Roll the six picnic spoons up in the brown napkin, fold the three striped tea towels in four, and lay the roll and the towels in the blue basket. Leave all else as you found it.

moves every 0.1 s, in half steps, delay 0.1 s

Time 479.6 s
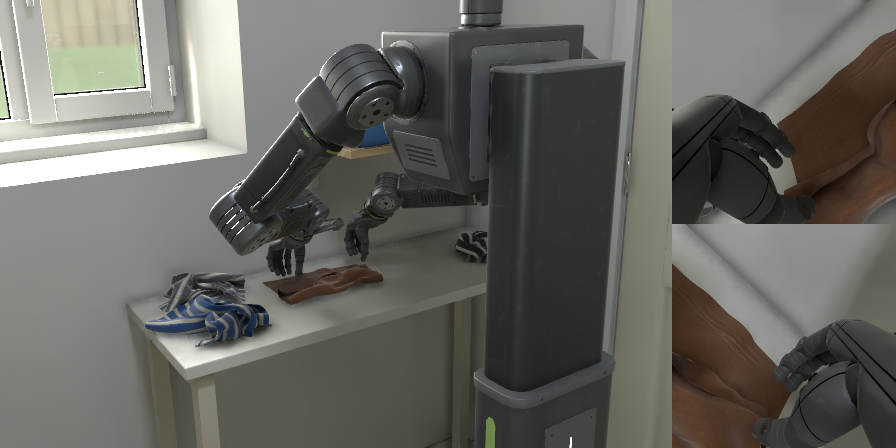C517 R512640659497600504447495585031t513518605i518562606m504562605r489562602l477564592e598586617 L474640630497600503553504415032t513483604i518438605m503438605r489438602l477436592e463581537

R496510504497500497500t500503500i500498500r500497500l500497500 L503510503t500497500i500501500m500502500r500502500l500502500
R496510504t501510498i500495499m500497499 L503510503497500497500t501490498i500506499m500504499
R494510503497500500500t500502500i500497500m500496500r500497500l500497500 L501510501t500498500i500501500m500501500r500502500l500503500
R494512503497500500500t500508498i500495499m500497499r500498500 L501510501497500497500t500491498i500505499m500503499l500502500
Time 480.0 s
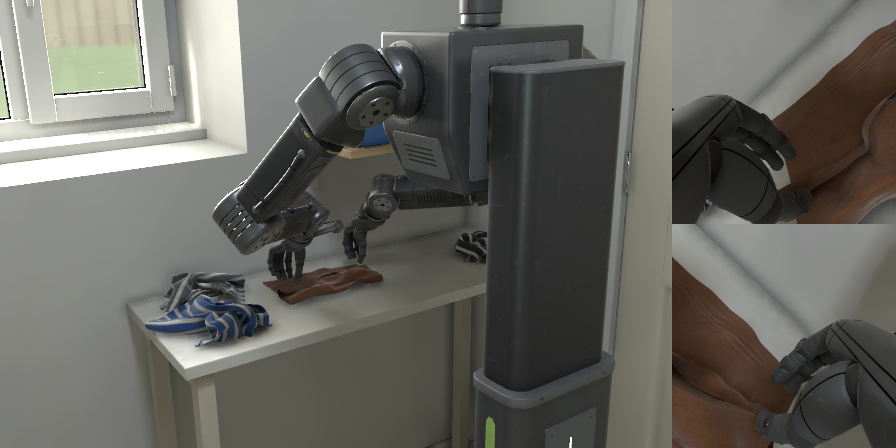C517 R511642660499600502447498585021t513525604i518557605m504560605r490559602l477561592e596585617 L475643630498600501553502415022t513476604i518442605m503441605r489440602l477438592e464582539

R496512501496502498500t499498501i500499501m500498501r500498500l500497500 L501512501t499503501i500498501m500500501r500502500l500502500
R497512503t500503500i500499500m500499500r500498500 L501512501t500504501i500500501r500501500
R499510501t500496501i500501500m500500501r500499500l499500500 L501512501499502499500t500505501m500500501
R499510501m500498500l499500500 L501512499i500501500m500501500
